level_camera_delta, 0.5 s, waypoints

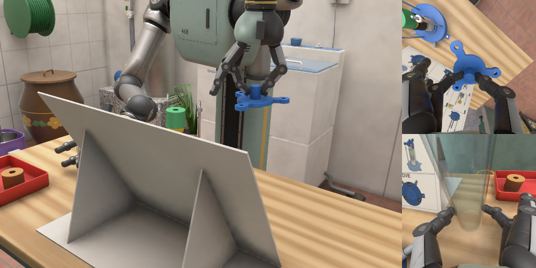R -249 396 822, -36 35 -87, -92 -1 38, 51, tips 0 -36 144, 23 94 136, 0 33 146, -23 94 137. L 112 180 742, 1 100 1, 99 -1 -11, 15, tips 0 18 144, 23 -77 145, 0 -15 146, -23 -81 144. Camera 438, 1 35 94, 100 -2 0

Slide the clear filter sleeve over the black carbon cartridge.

R512425523500478500485t500522494i500487507m500468490r500493504 L500500500500500500485t500483493i500500500m500531483r500500500
